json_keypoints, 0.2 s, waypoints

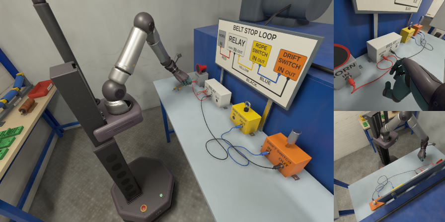R 595 85 86, 42 5 -91, 8 -100 -2, 12, tips 17 28 107, 17 66 108, 6 43 74, -10 40 66, -21 39 59. Base. Camera -45 -710 652, 37 69 -62, 83 -55 -11
{"arm": {"points": [545.6, 78.9, 194.8, 594.1, 100.6, 86.1, 596.8, 68.9, 85.5], "thumb": [17.4, 27.8, 106.5], "index": [17.4, 66.0, 108.1], "middle": [6.4, 43.3, 74.0], "ring": [-9.9, 40.2, 65.7], "little": [-21.3, 38.9, 59.3]}, "base": [0.0, 0.0, 0.000]}

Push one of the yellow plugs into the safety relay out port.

{"arm": {"points": [558.2, 69.9, 192.4, 587.5, 112.0, 82.8, 603.3, 84.3, 81.0], "thumb": [17.1, 27.0, 106.0], "index": [17.4, 65.7, 108.1], "middle": [6.3, 43.1, 73.9], "ring": [-9.9, 40.3, 65.9], "little": [-20.9, 39.0, 58.5]}, "base": [-0.1, -0.2, 0.000]}
